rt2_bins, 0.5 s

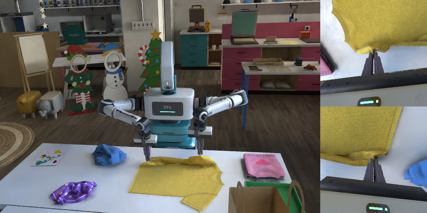R 417 -85 810, -23 0 -97, 0 -100 0, 4. L 414 224 867, -18 0 -98, -1 -100 0, 5. Base. Camera 1930 280 1725, -92 -17 -35, -17 99 -4

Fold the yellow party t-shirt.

0 145 128 124 129 158 128 255 167 130 112 128 156 128 242 128 128 128
